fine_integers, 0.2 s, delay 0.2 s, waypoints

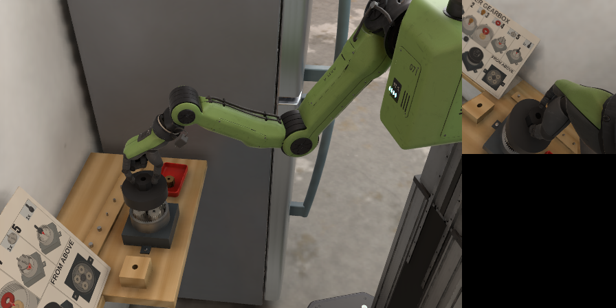R 623 -188 177, 4 6 -100, 98 -19 3, 20, tips 15 23 124, 15 71 125, 6 45 63, -11 43 56. Camera 570 655 951, -14 -75 -65, -98 19 -1
62282,-18783,17731,-24079,-19836,-1102,2013,1500,2260,12426,1537,7085,12532,618,4461,6273,-1077,4292,5551

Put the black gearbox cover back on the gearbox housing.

62204,-18570,15729,-24100,-19829,-1071,503,1611,4037,12012,1734,5401,12126,619,4463,6265,-1080,4295,5544
